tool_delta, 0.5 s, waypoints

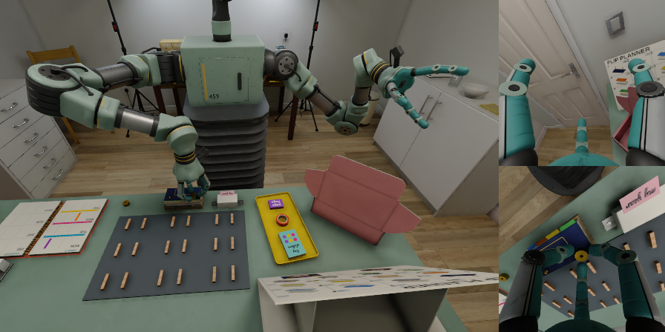R -183 567 531, 0 100 0, 53 0 -85, 27, tips 0 -22 146, 19 10 146, -18 11 146. L 442 233 534, 29 7 -96, -95 -7 -29, 142, tips 0 82 147, 71 -41 147, -71 -41 147. Base. Camera 627, 1 64 77, 100 -1 0

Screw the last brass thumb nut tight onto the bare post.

R499499488500500500508t500496500i504503501m496502501 L500500500500500500500 B500500500
